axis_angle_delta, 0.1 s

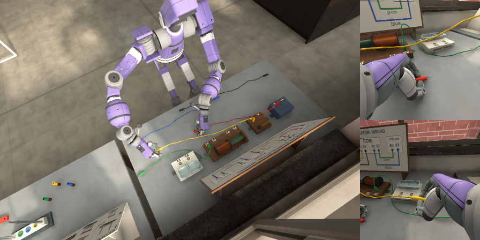R 638 -410 126, 7 59 -81, 99 -12 0, 1, tips 18 34 106, 19 56 108, 7 45 62, -10 43 56. L 593 -156 -3, -6 -52 -85, -99 11 0, 3, tips 18 -33 107, 19 -57 108, 6 -44 74, -10 -40 66. Base. Camera 1053 -364 1158, -45 12 -88, 46 88 -12

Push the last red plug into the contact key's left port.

right position: 0.0 0.0 0.0; gripper: 0.0; thumb: 0.1 0.8 -0.5; index: 0.2 -0.9 -0.4; middle: 0.0 0.0 0.0; ring: 0.0 0.0 0.0
left position: 0.0 0.0 0.1; rotation: 0.36 0.93 -0.07 0.1; gripper: 0.1; thumb: 0.0 -0.6 -0.3; index: 0.1 0.6 -0.4; middle: 0.0 0.0 -0.3; ring: 0.0 0.0 -0.3
base: 0.0 0.0 0.0
